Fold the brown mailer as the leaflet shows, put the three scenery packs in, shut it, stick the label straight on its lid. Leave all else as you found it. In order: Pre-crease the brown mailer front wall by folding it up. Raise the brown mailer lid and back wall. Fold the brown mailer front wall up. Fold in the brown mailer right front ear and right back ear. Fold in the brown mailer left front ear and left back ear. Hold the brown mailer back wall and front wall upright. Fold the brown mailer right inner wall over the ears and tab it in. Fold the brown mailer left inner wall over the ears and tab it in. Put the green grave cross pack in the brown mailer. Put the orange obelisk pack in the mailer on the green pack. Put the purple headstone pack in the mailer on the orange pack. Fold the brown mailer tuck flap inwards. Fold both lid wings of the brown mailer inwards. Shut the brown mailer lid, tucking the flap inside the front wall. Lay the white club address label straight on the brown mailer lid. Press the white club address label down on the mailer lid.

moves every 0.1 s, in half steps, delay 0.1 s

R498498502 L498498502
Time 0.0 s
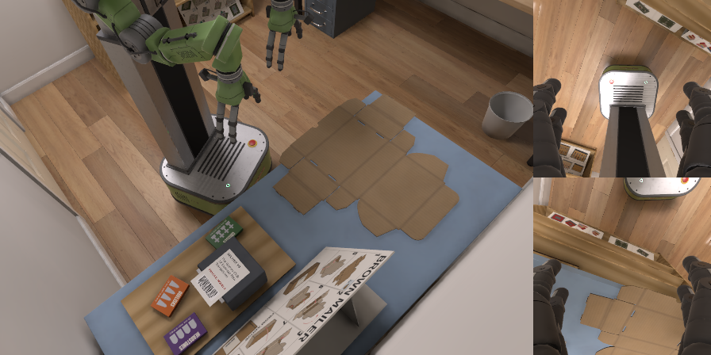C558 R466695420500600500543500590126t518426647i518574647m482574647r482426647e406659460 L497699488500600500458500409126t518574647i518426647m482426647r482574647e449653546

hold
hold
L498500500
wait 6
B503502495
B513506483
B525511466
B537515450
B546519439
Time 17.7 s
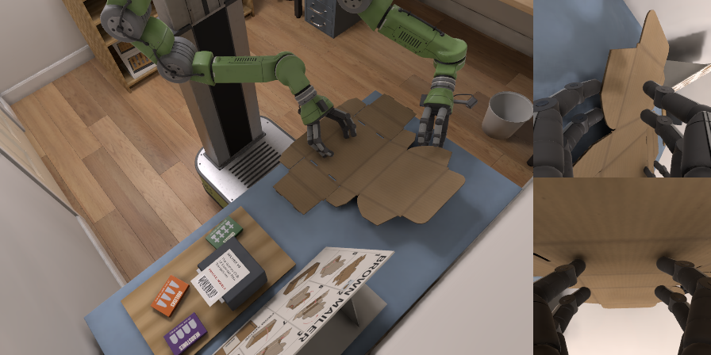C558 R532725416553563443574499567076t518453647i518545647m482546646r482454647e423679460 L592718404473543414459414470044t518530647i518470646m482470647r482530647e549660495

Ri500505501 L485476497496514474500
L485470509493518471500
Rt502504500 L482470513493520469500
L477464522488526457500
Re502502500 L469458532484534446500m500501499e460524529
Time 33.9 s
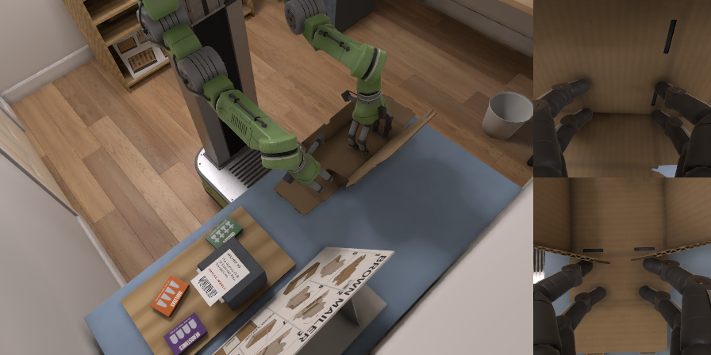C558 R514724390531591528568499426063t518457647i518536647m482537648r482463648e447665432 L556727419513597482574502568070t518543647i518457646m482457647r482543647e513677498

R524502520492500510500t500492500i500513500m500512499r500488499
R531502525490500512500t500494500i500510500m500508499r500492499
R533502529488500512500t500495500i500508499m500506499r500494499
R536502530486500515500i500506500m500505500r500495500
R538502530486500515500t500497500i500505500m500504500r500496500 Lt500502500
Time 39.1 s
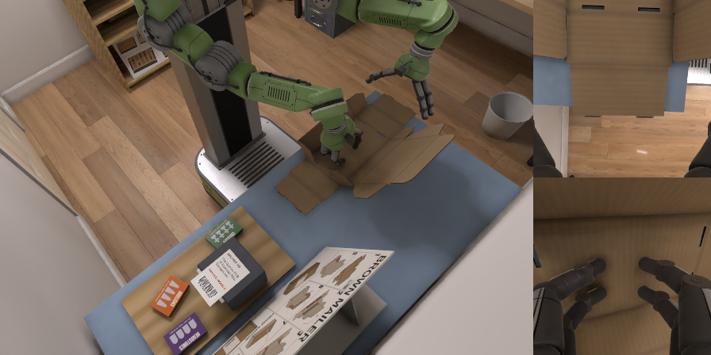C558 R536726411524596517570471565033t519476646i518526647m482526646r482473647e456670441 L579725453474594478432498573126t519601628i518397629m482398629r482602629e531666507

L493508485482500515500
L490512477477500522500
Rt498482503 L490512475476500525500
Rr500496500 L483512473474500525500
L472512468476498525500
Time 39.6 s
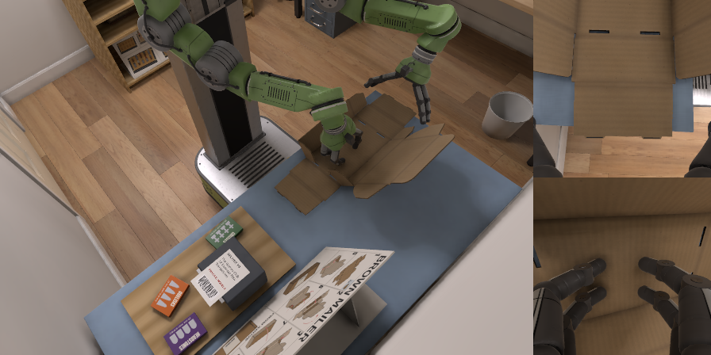C558 R536726411524596517570471565034t518476645i518526647m482526646r482473646e456670441 L575727446456580459432500573126t519601627i518397629m482399630r482602629e535666507

L465510463479498522500
Rr500497501 L463506464483500519500i500501500m500501500
L472502470i500508504m500507504r500493504
Rt498483504 L485498484498500500500i500501501m500512508r500487508
Rr500498501 L493498495505500495500m500513508r500487508
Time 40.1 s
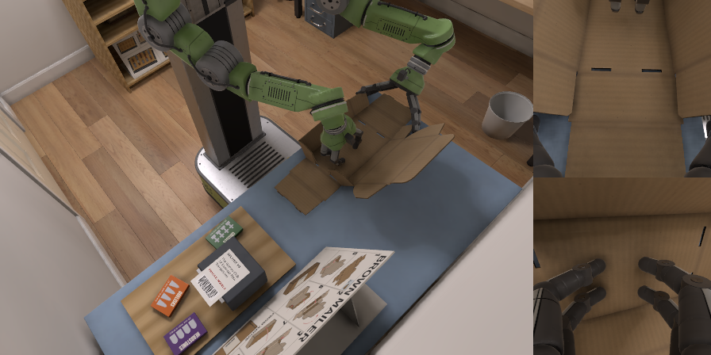C558 R536726412524596517570471565034t518475645i518526647m482526646r482473646e456670441 L569727440448571452432500573126t519601627i518400630m482406634r482596633e535667506

Rt498484504 L498498498507500493500m500512508r500488508
L500496498507500493500m500510507r500489508
Rr500498502 L502494498507500493500m500511507r500488508
L499494496509500492500m500512506r500488507
Rr500498502 L500496498509500492500m500513504r500487505
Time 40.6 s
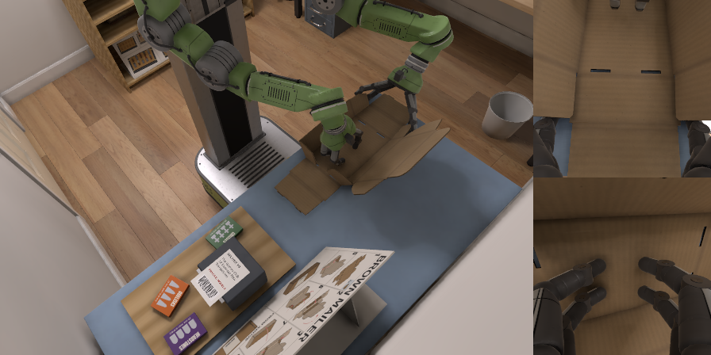C558 R536726411524596517570471565034t518476645i518526647m482526646r482473646e456670441 L568726440453577456432500573126t519601627i518397628m482422645r482579644e533667506

Rt498483505 L500494498507500493500i500502501m500502501r500498501
L500496498507500493500t500493505i500511508m500511504r500488504
Rr500498501 L499494496507500493500t500487509i500520513m500522506r500477506
L501494496507502493500t500483510i500527515m500533506r500467506
L497498496507502493500t500487507i500523512r500473504
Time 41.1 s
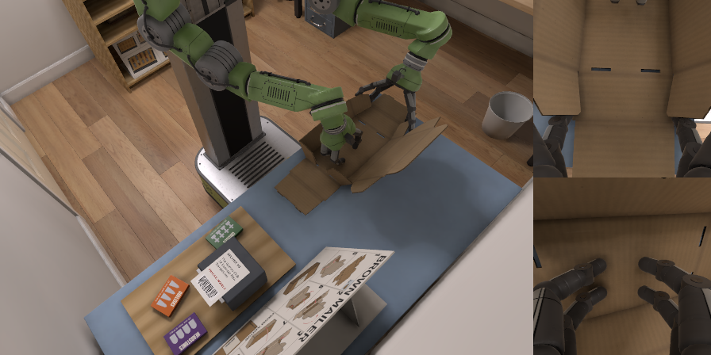C558 R536726411524596517570471565033t518476646i518526647m482526646r482474647e456670441 L569724440459582461432501573126t519589635i518412639m482445651r482557651e530666506

L497500494509500492500t500482509i500529509m500526499r500473500
L497500494509500492500t500484508i500525506m500518497r500481498
Rt498483503 L497500494507500493500t500482509i500525506m500516495r500483496
L495500493507500493500t500470507i500537502m500525488r500474488
L495500493507500493500t500469502i500530499m500520490r500480490
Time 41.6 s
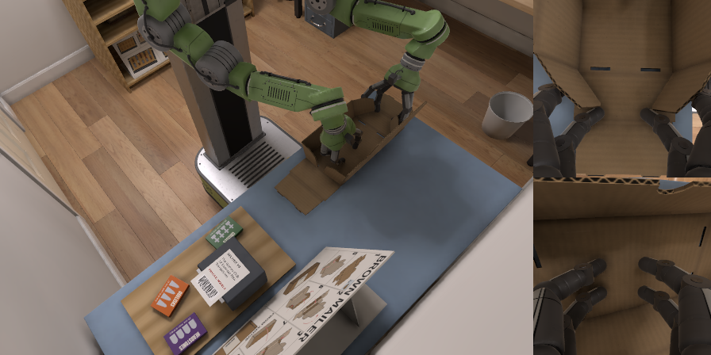C558 R536726411524596517570471565033t518476646i518526647m482526646r482474647e456670441 L568724440465587466432501573103t518565647i518446649m482477647r482524647e528666505

L495500493507500493500t500479500i500517498m500507496r500492495
Rr500499500 L497500492507500493500t500487497i500506497m500499501r500501501
L490500488509500492500t500502500i500492500m500466507r500533507
L482502481509500492500t500506500i500489500m500465506r500534506
L475502472510500490500t500508500i500488500m500469503r500530503
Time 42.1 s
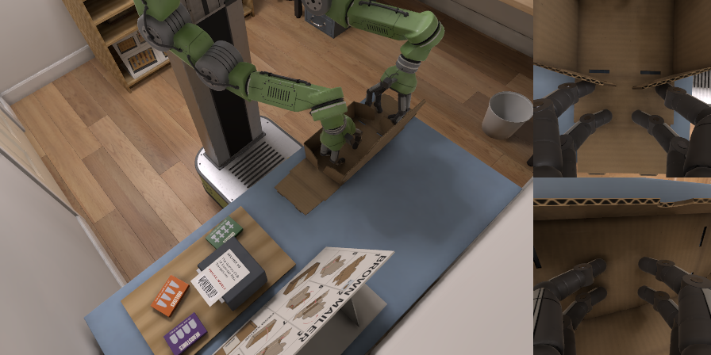C558 R536726411524596517570471565033t518476645i518526647m482526646r482474646e456670441 L566724438471592472432500573072t518546647i518459647m482465648r482535648e525666504

Rt498483504 L470502469512500488500t500506500i500491500m500484500r500516500
L466502465514500485500t500504500i500493500m500492499r500508499
L464504466514500485500t501503500i500494500m500495499r500505499
Rr500499501 L466504465514500485500m500496499r500504499
L468504469512500486500
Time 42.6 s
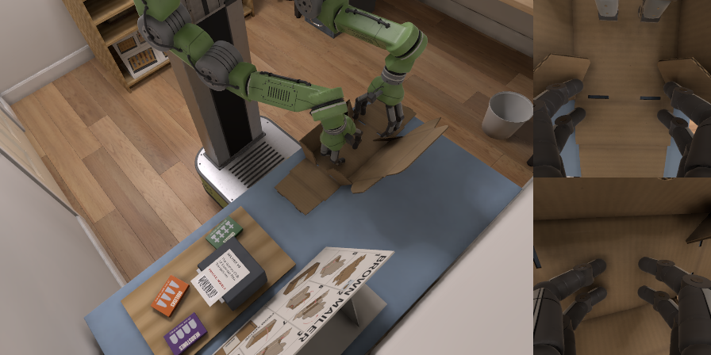C558 R536726411524596517570471565033t518476645i518526647m482526646r482474646e456670441 L558724430483597484432500573088t518553647i518449647m482448647r482552647e520666500

L489502486507500493500t500502500i500497500m500498500r500502500
L516502511497500505500t500504500i500496500m500497500r500503500
L540502532488500514500t500505500i500494500m500495500r500505500
L548504542483500519500t500503500i500499500m500500499r500501500e525508526
Rt499482504 L548502540481500522500t500505499i500494499m500496500r500505500e526508524
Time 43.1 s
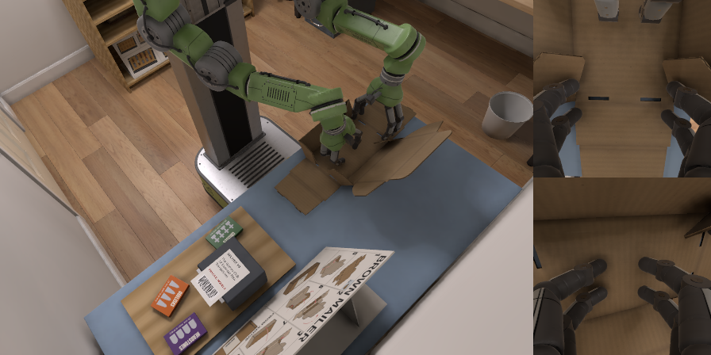C558 R536727411524596517570471565033t518477645i518526647m482526646r482474647e456670441 L561724434478595479432500573096t519557647i518445647m482444647r482556647e522666502

L543502535483500519500t500511499i500487499m500491500r500509500
L537504526485502517500t500514499i500484499m500485500r500515499
L527508518485504517500t500516498i500483498m500483498r500517498
Rt499482504 L518508509487506517500t500516496i500484495m500482495r500518495
Rt499481504 L511504502490506512500t500516493i500483492m500482492r500518492
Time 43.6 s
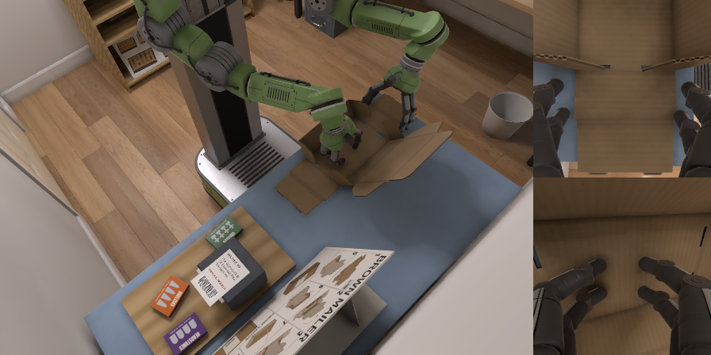C558 R536726411524596517570471565033t518476645i518526647m482526646r482474647e456670441 L569725440462586467434500575126t519576645i518424645m482425645r482576645e530666505

L506502497492504510500t500517490i500482489m500481489r500518489
L503504495493502509500t500517486i500480487m500480487r500519487
L503506495493502509500t500514488i500483489m500484489r500516489
L501506496493502509500t500509492
L499508494492502510500
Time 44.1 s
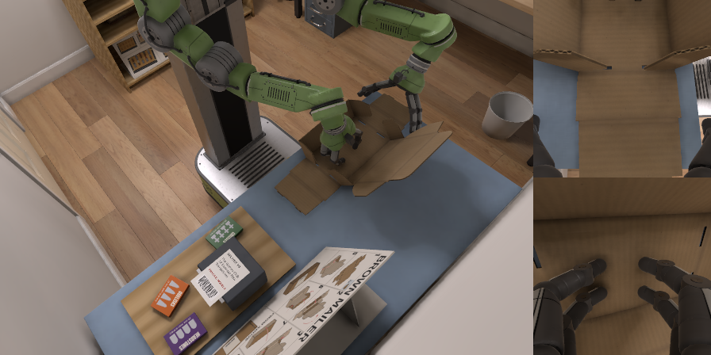C558 R536726411524596517570471565033t518476645i518526647m482526646r482474647e456670441 L570725440454580462436500577126t519600628i518398629m482400630r482601630e534666504

L501508494492502510500
L499508494492502510500m500499499
L499506494493502509500
L499508494494502511500
L499506492492502510500
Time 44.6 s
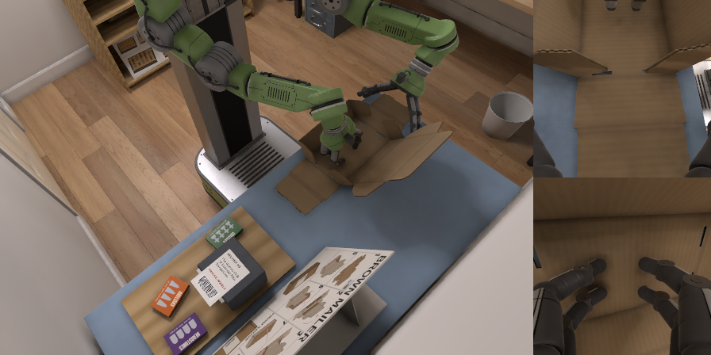C558 R536726411524596517570471565033t518476645i518526647m482526646r482474647e456670441 L569727438447573457438500578126t519601627i518397629m482398629r482602629e538665503

L499508492492502510500
L499506494493502509500
L492506489495502507500
L480506479
Rr500498501 L475506474500500502500
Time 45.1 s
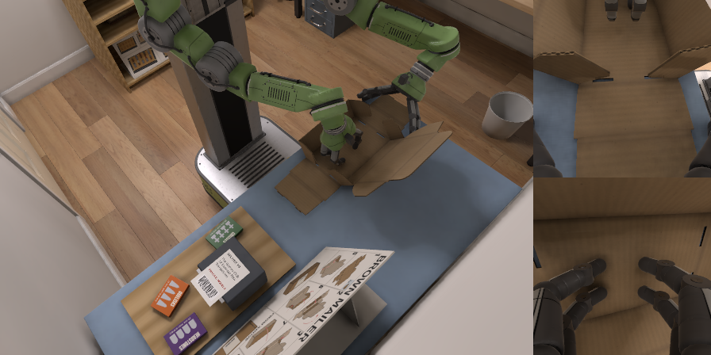C558 R536726411524596517570471565033t518476645i518526647m482526646r482474647e456670441 L567728436441567454439501579126t519601627i518397629m482398629r482602629e540666502

L475502476
L477500486
Rt498481504 L478500500
L478500504500496500500
L479504498500490500500i500502501
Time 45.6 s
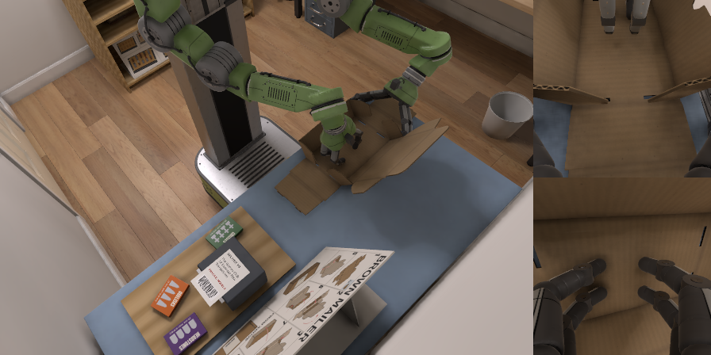C558 R536726411524596517570471565034t518476646i518526647m482526646r482474647e456670441 L561728433442567454437500578126t519601627i518395627m482398629r482602629e535667503

L484502491495488505500i500503502
L486498488488490514500i500504503
L490496492481494522500
L495494493478498524500
L497492494478502524500t500499500
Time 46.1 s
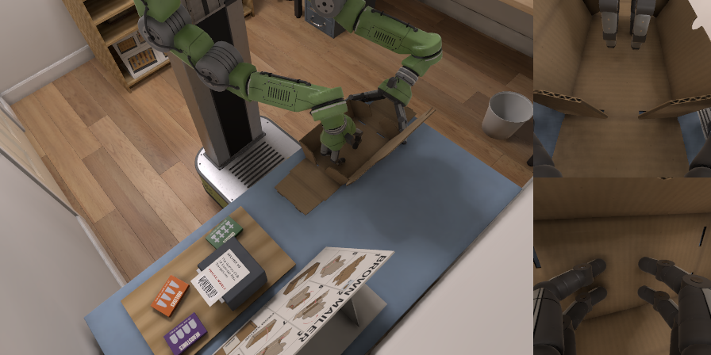C558 R536726411524596517570471565034t518476646i518526647m482526646r482474647e456670441 L558727432438553442431500573126t519602627i518399629m482398629r482602629e534669505

L499490496478502524500
L502492498483500519500
L502496498492500510500
Rr500498500 Li500499499
L500502498
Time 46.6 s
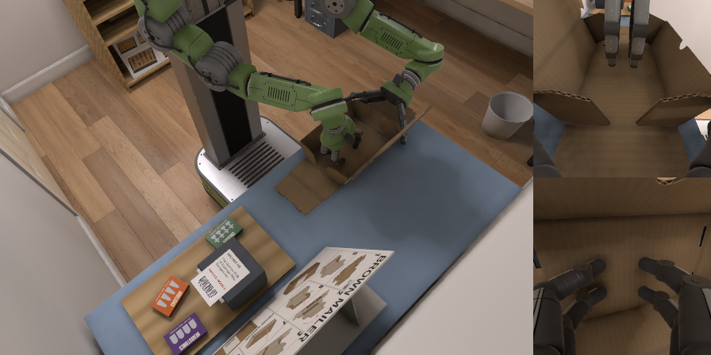C558 R536726411524596517570471565034t518476645i518526647m482526646r482474647e456670441 L558724431432537436432500573126t518601627i518399630m482398629r482602629e539669504

Li500498499
Rt499481505
Li500499499
L499502496
Rr500500501
Rr500501500
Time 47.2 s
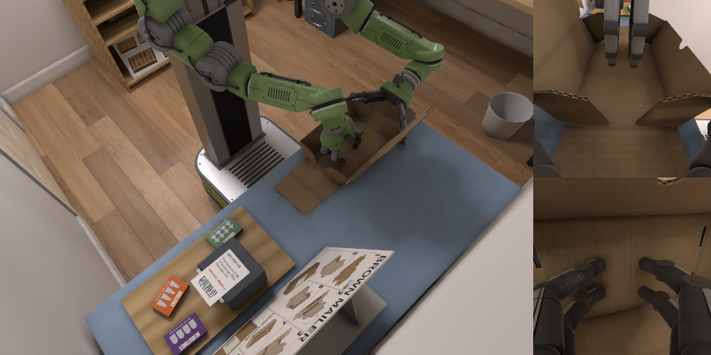C558 R536726411523596517570471565033t519476646i518526647m482526646r482473647e456670441 L557725431432537437432500573126t518601627i518398628m482398629r482602629e539669504

L500502498
Rt499481504r500501500 Lt500501500
Lt500499501m500504503r500497502
Lt500499501m500510506r500490506
Rt498481503 Lt500499500m500513508r500487508
Lm500512508r500488508
Lm500511508r500489508
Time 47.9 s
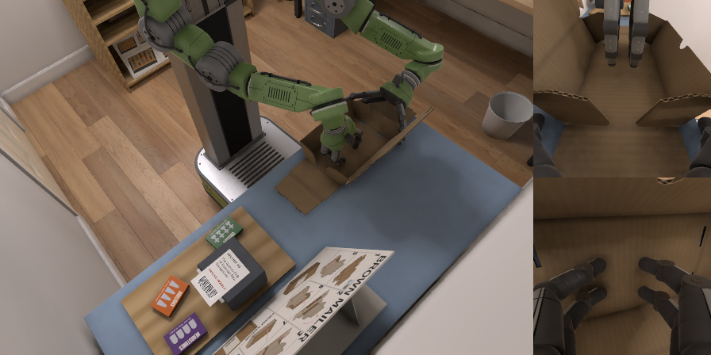C558 R536726411523596517570471565033t519476646i518526647m482526646r482474647e456670441 L557725431432537436432500573126t518600627i518398629m482410636r482590636e539669504

Lm500512508r500488508
Lm500513508r500486508
Lm500514506r500486506
Lt500495504i500505504m500508503r500492503
Lt500489508i500515511m500520507r500480507
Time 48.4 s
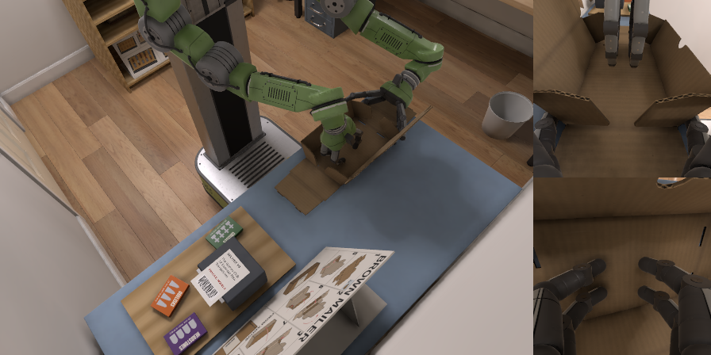C558 R536726411523596517570471565034t518476645i518526647m482526646r482474647e456670441 L558725431432537436432500573126t518599628i518399629m482420643r482580643e539669504

Lt500483510i500525515m500532508r500468508
Lt500484509i500525514m500535508r500465508
Li500519509m500532507r500467507
Rt499482504r500499500 Lt500494503i500512505m500529506
Li500508503
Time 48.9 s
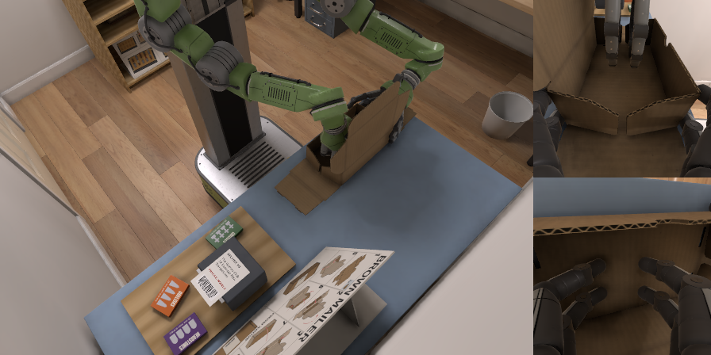C558 R536726412523596517570471565034t518476645i518526647m482526646r482474647e456670441 L558724431432537436432500573126t518580640i518425645m482428646r482574645e539669504

Lt500498501
hold
Li500507502
Rt499483504
hold
hold
hold
Rt499483505
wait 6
Rr500501500
Rt498482504
hold
hold
hold
hold
Rt499482503
hold
hold
Rt499482504r500499500
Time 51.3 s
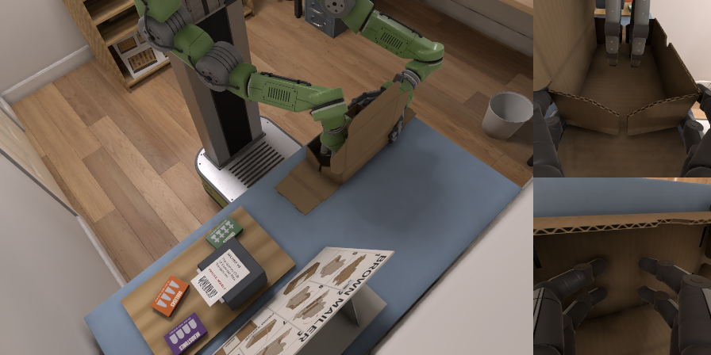C558 R536727411523596517570471565034t518476645i518526647m482526646r482474646e456670441 L558724431433537436431500573126t518577641i518427645m482428646r482574645e539669504

hold
hold
hold
hold
Rr500499501
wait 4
Rt499482505
Rr500498501
R496528503
R499516506r500498500
R499498508t499483504
R499472506r500500499
R496452501 Li500505502m500528505
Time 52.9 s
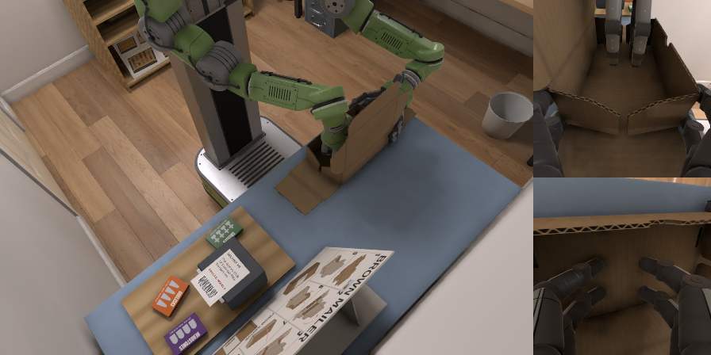C558 R536725413523596518570471565042t518468649i518526647m482526646r482473647e456669441 L558724431433537436431500573126t518577641i518428646m482429647r482575645e539669504

R498458498t500503499r500501500
R496484501t501512497
Rt501513497
hold
Rt500504499
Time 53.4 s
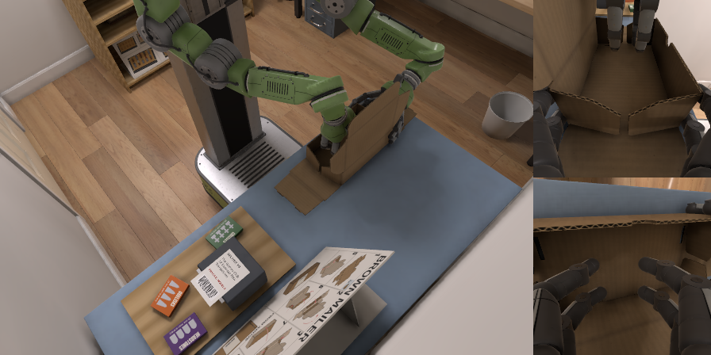C558 R536719413525595518570470565038t518472647i518526647m482526646r482474647e455668442 L558724431433537436431500573126t518577641i518428646m482430647r482575645e539669504

hold
R496500501
R494500501
R494500501
hold
hold
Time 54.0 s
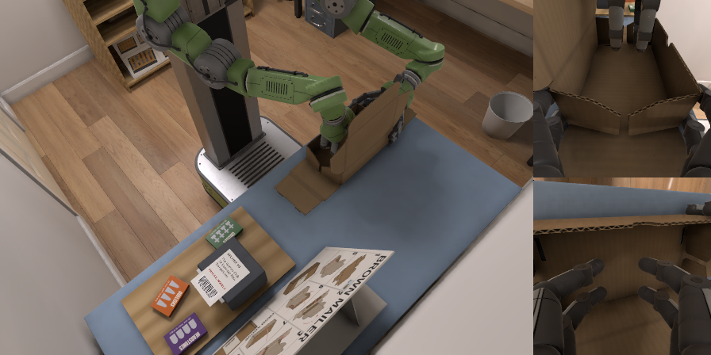C558 R536719413525595518570470565036t518474647i518526647m482526646r482474647e455668442 L558724431433537436431500573126t518577641i518428646m482430647r482575645e539669504

hold
Ri500501500
Rt500493502i500507502m500507502r500493502
Rt500480504i500523504m500522504r500478504
Rt500466503i500538502m500534503r500463502
Rt500463499i500539498m500540498r500461498
Rt500472496i500528496m500529496r500472496
hold
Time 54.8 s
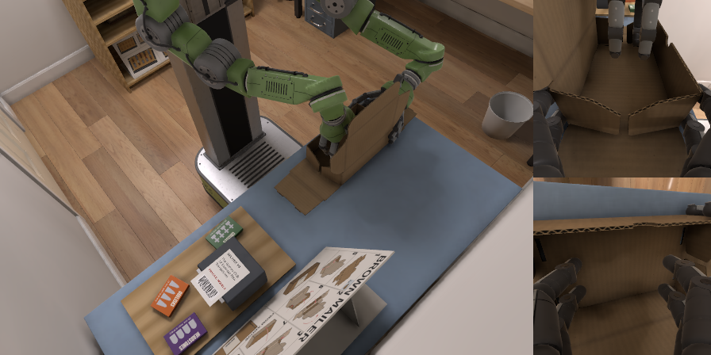C558 R536719413525595518570470565112t518436649i518565649m482564649r482436649e455668442 L558724431433537436431500573126t518577641i518428646m482430647r482575645e539669504

Rt500493498r500494498
Ri500502499
Rt500499500
R498496500t500507500i500497500m500497500r500503500
R498478498496500503500t500513500i500491500m500491500r500509500
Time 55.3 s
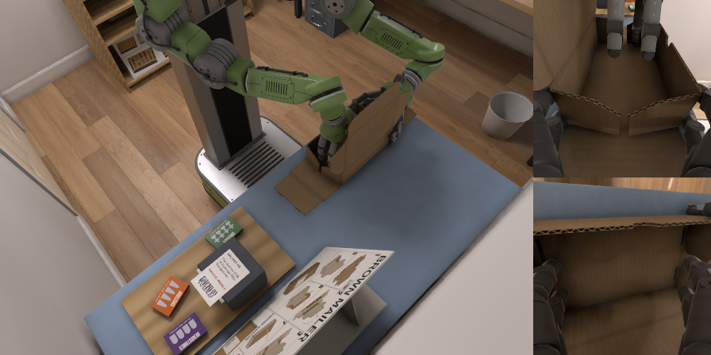C558 R536719413525595518570470565126t518426647i518574647m482573647r482426647e455668442 L558724431433537436431500573126t518577641i518428646m482430647r482575645e539669504

R496458499495500505500t500512500i500488500m500488500r500512500
R495448497493498507500t500509500i500489500m500489500r500511500
R493452495493498509500t500506500i500490500m500489500r500511500
R485458486495500507500t500505500i500489500m500489500r500511500
R476464480497500507500t500504500i500489500m500489500r500511500
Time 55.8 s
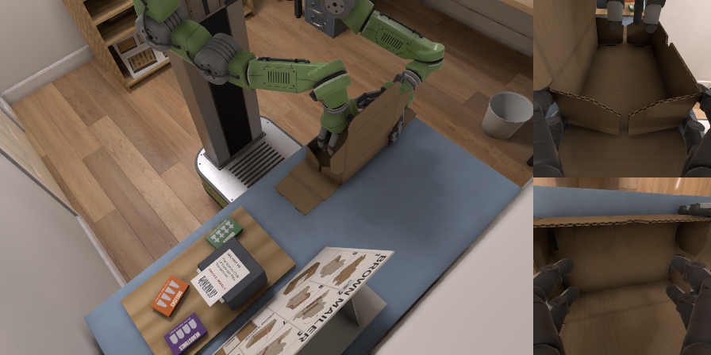C558 R535708412519597513571477567099t518442647i518558647m482557647r482443647e457662441 L558724431433537436431500573126t518577641i518428646m482430647r482575645e539669504

R469476473t500505500i500490500m500489500r500511500
R466486467499500504500t500507500i500489497m500489496r500511496
R463492464t500508499i500489492m500489491r500511491
R463494464500500502500t500508499i500488487m500488485r500512486
R462496466500500502500t500509495i500489486m500489487r500512487
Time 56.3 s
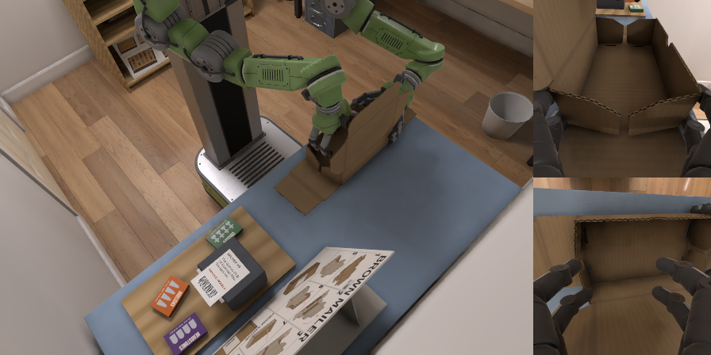C558 R527704404516598512571480567072t518452647i518540642m482539641r482461641e454660439 L558724431433537436431500573126t518577641i518428646m482430647r482575645e539669504

R462498466t500509493i500489491m500489492r500511492
R464496466500500502500t500509490i500496496m500496497r500504497
R463494464500500502500t500512488i500497499m500497499r500503499
R463496464t500510491i500497500m500498500r500502500
R464500466499500504500t500508496i500499500m500499500r500501500
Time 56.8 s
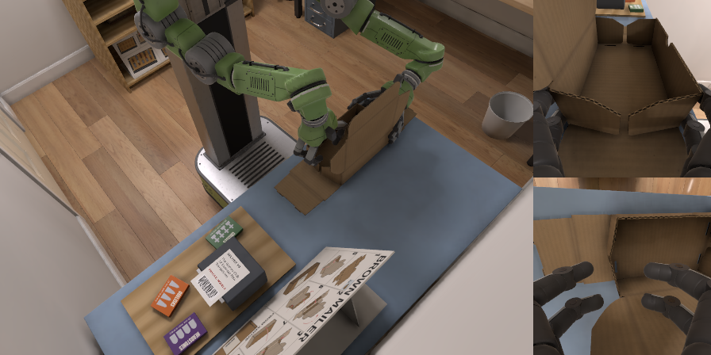C558 R517703394515598512572481567044t518468634i518529631m482528631r482472631e451659436 L558724431433537436431500573126t518577641i518428646m482430647r482575645e539669504

R464504466t500498504i500493498m500494498r500507498
R464510468t500494503i500499500m500499500r500501500
R464518470500500502500t500499498
R466522469t500503496
R469526471498500502500i500501500
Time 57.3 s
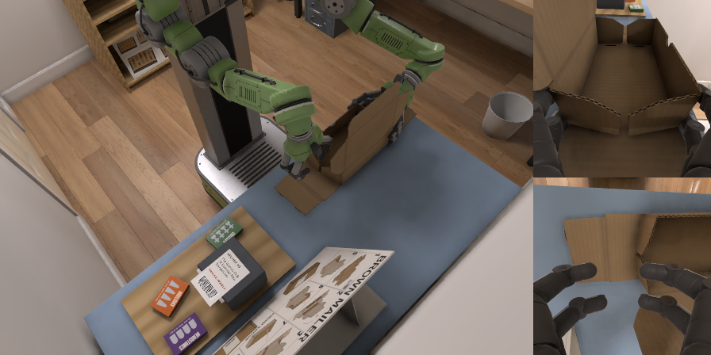C558 R508705386513598512572482567040t518469633i518525631m482525630r482475631e449660434 L558724431433537436431500573126t518577641i518428646m482430647r482575645e539669504

R471532475
R472534477t500503500
R474536480498500500500
R479540483t500502500
R485544486
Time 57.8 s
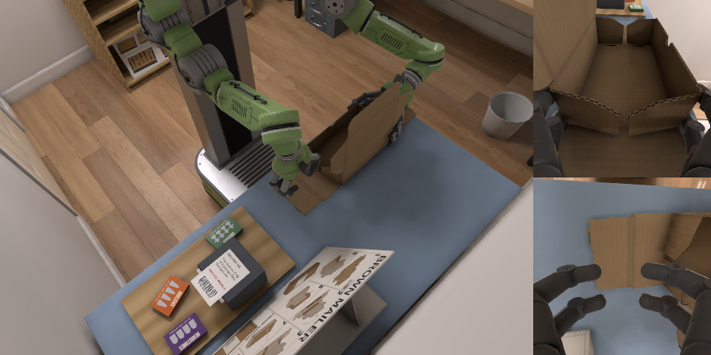C558 R501714379512599511572484567036t518474631i518526631m482526631r482474631e447665432 L558724431433537436431500573126t518577641i518428646m482430647r482575645e539669504

R488548490
R493548495
R496550499
R498544500
R498526500
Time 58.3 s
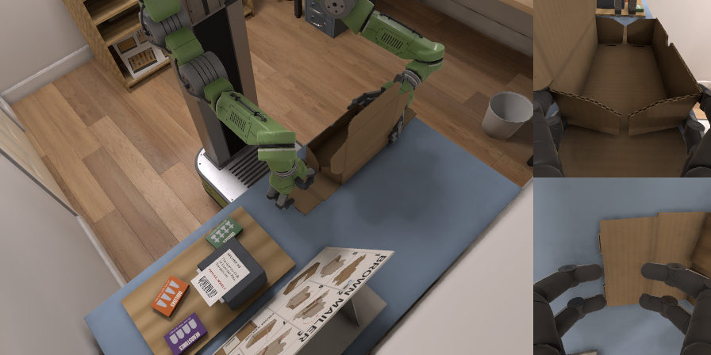C558 R499727377512599511572484567036t518474631i518526631m482526631r482474631e446670432 L558724431433537436431500573126t518577641i518428646m482430647r482575645e539669504

hold
hold
hold
hold
hold
R500500500
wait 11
R498508500t500498500i500502500m500502500r500498500
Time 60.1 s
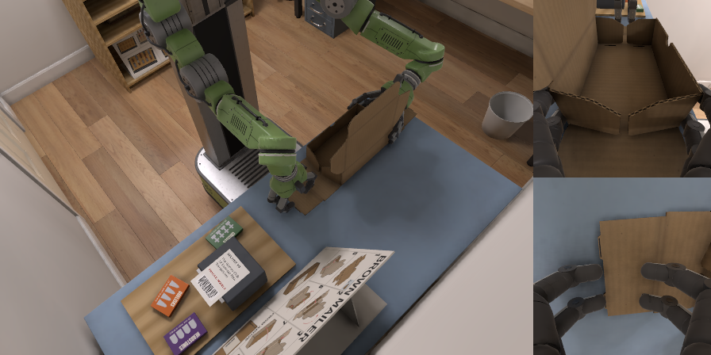C558 R500729377512599511572484567036t518474631i518526631m482526631r482474631e446670432 L558724431433537436431500573126t518577641i518428646m482430647r482575645e539669504

R496516501
R496518501m500502500
R498514500
R500508500
hold
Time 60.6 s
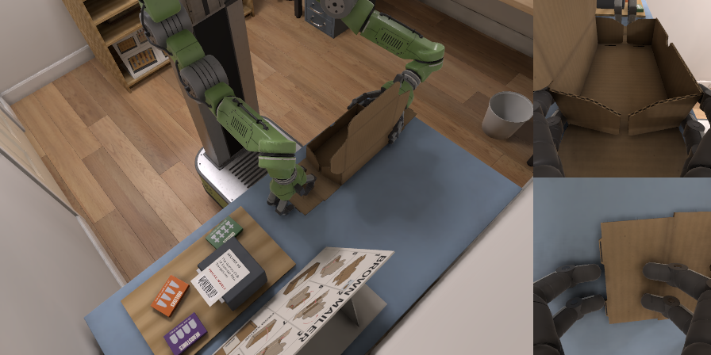C558 R499732377512599511572484567039t518473630i518528631m482528631r482473630e446671432 L558724431433537436431500573126t518577641i518428646m482430647r482575645e539669504

Rr500499500
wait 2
Rt500499501
Rr500499501
R501502504
R505504507r500498501
R508504511
R508504511
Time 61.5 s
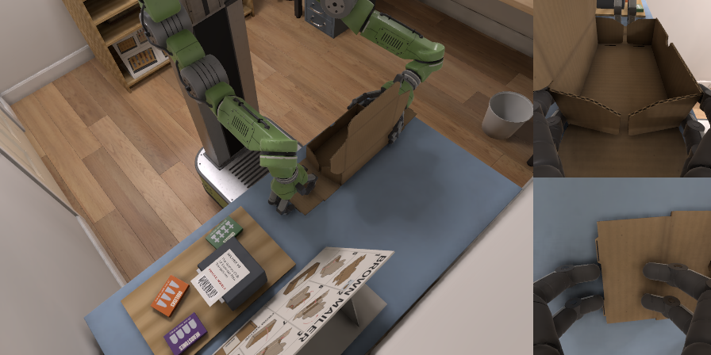C558 R500732378512599510572485568040t518472631i518528631m482528631r482470631e446671433 L558724431433537436431500573126t518577641i518428646m482430647r482575645e539669504

R508504511r500501500
R508504513r500503500
R508496511504500497500r500505500
R506486511507500493500t501500500i500498499m500498499r500503499
R506472509512500486500t500506498i500491497m500491497r500512497
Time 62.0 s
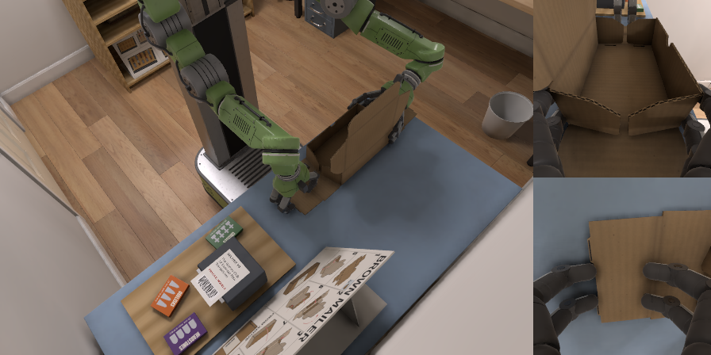C558 R501731379513598512572483567044t518467632i518528631m482528630r482465632e446671433 L558724431433537436431500573126t518577641i518428646m482430647r482576644e539669504

R505462507517500481500t500512495i500484493m500484493r500520492
R507460507521500478500t500515494i500482492m500482492r500525490
R510462510523500478500t500512496i500489496m500490496r500521493
R513464516523498478500t500506499i500497501m500497501r500513498
R515468518519498480500t500499502i500508505m500508505r500503503
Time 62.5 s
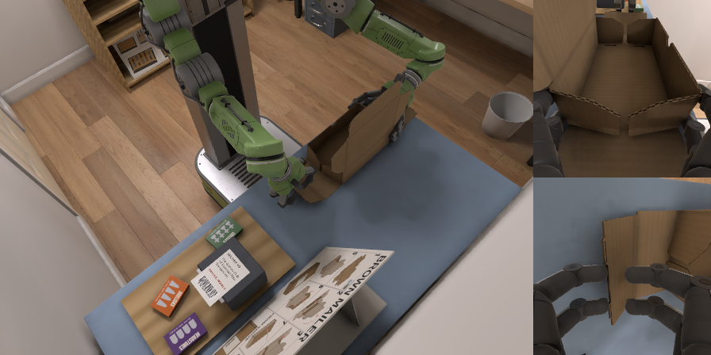C558 R503720381530592527567460562013t519481627i518510624m482510624r482483624e444667430 L559724431433538436431500573126t518577641i518428646m482430647r482576644e539669504

R518466519514498485500t500491503i500518506m500518506r500488507e501494494 Le500500498
R520468521510498490500t500497503i500511505m500511505r500490507
R503490504t500493502i500512503m500511503r500485506
R478516481504500497500t500495502i500507501m500507501r500492502
R467534471500500500500r500497499
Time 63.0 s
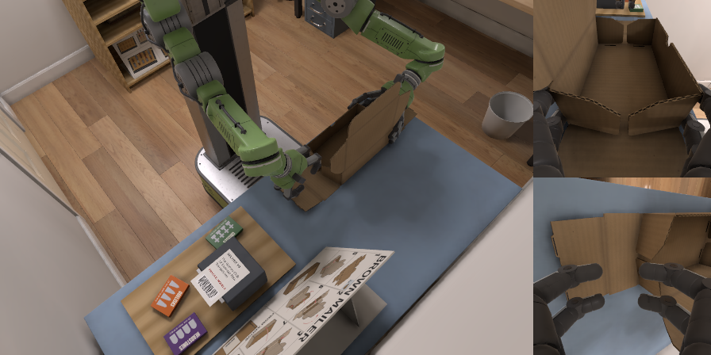C558 R505716383537587534563450559040t519471632i518527631m482527631r482469633e444666428 L558724431432537436432500573126t518577641i518428646m482430647r482575645e539668504

R467542471t500499500
R477530482496500503500t500501498
R491512493t500501498
hold
hold
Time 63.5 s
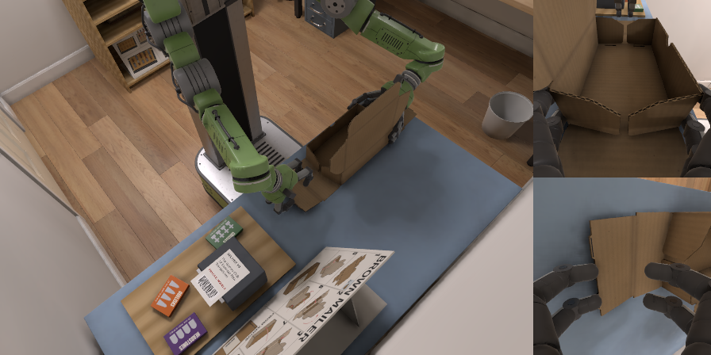C558 R501722378536588533564452560043t519470630i518530631m482530631r482470631e443668426 L558724431432537436432500573126t518577641i518428646m482430647r482575645e539669504

hold
hold
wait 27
R494522499498500502500r500501500
R491540497497502505500t500503500i500497500m500497500r500503500
R501532504t500506500i500495500m500495500r500505500
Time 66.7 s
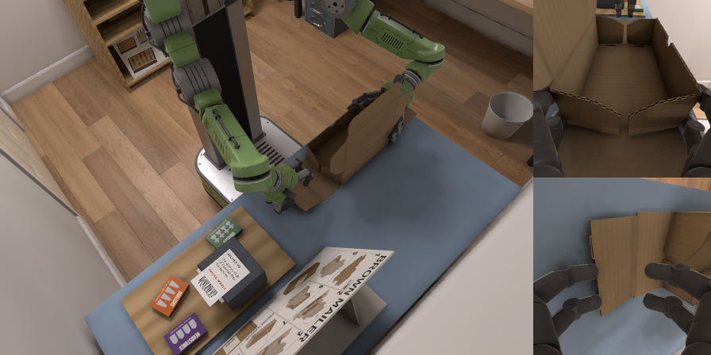C558 R500726378534588532565453560043t519470630i518530631m482530631r482470631e443669427 L558724431432537436432500573126t518577641i518428646m482430647r482575645e539669504

R512510512t500505500i500495500r500505500
R515500518502500498500i500495500m500495500r500505500
R513496514505500493500t500497500i500495500m500495500r500505500
R508488509513500483500i500495500m500495500r500505500
R503476504522500474500i500495500m500495500r500501499
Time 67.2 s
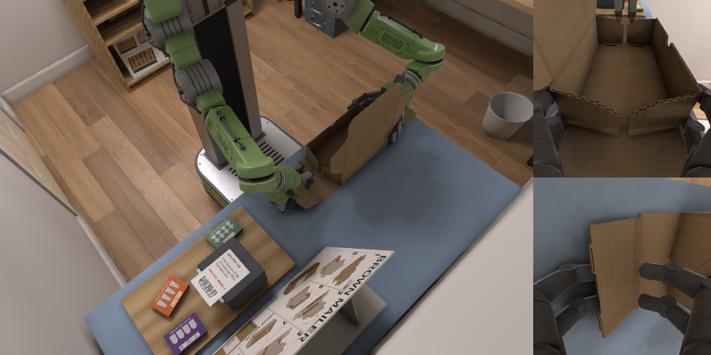C558 R503728381537587534564450559033t519474631i518522631m482523630r482476631e443670427 L558724431432537436432500573126t518577641i518428646m482430647r482575645e539669504

R498470500527500469500i500495500m500495500
R495472497525500471500i500495500m500495500
R495484497517500481500i500495500m500495500
R495496497i500495500m500495500
R496502499i500495500m500495500
